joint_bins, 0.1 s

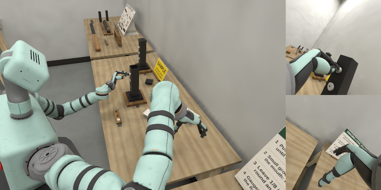R joints 113 97 -78 113 -140 115 -140, 491 -383 333, 0 0 -100, 77 -64 0, 81, tips 13 -10 103, 18 89 104, 3 90 105. L joints 32 23 -13 101 -43 -44 152, 660 234 210, 93 -37 0, -34 -84 -42, 0, tips 11 -41 102, 18 -38 104, 4 -40 104. Torso joints 189. Base. Camera 85 -630 850, 50 61 -61, 78 -63 1

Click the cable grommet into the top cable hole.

129 129 128 129 128 129 128 255 128 128 128 128 128 128 128 128 128 121 133 125 142 146 118 115 0 126 136 134 129 121 133 128 122 131 128 128 128 128
